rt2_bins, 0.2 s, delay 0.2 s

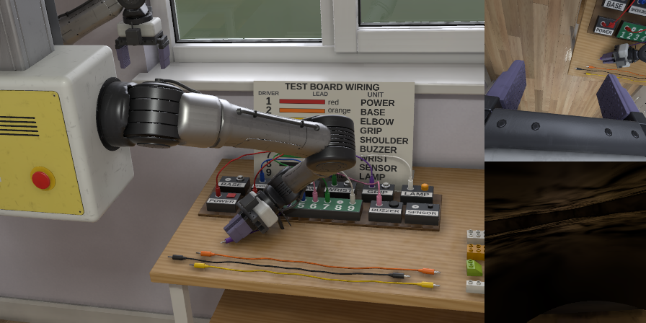R 357 -237 22, -58 67 -47, -76 -65 0, 11. L 506 -7 399, 0 0 -100, 0 -100 0, 94. Base. Camera -1072 -758 974, 85 28 -45, 27 -96 -9

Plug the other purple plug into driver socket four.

0 128 128 135 128 127 130 255 128 128 128 128 128 128 0 128 128 128
